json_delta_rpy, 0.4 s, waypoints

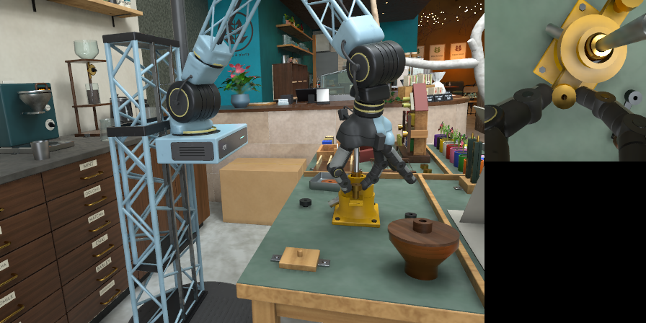R 567 -260 106, -11 29 -95, 88 47 5, 22, tips 0 -25 175, 30 119 162, 0 20 177, -30 120 161. Camera 544 -1109 349, -28 94 -21, 96 27 -6

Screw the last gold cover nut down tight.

{"arm": {"position": {"x": -2.6, "y": -0.6, "z": 0.7}, "rotation": {"roll": 0.2, "pitch": -0.1, "yaw": -49.5}, "grip": 0.05, "thumb": {"thumb_x": 0.0, "thumb_y": 16.7, "thumb_z": -5.7}, "index": {"index_x": 0.0, "index_y": -10.1, "index_z": 7.2}, "middle": {"middle_x": 0.0, "middle_y": -25.2, "middle_z": -11.1}, "ring": {"ring_x": 0.0, "ring_y": -13.3, "ring_z": 9.5}}}
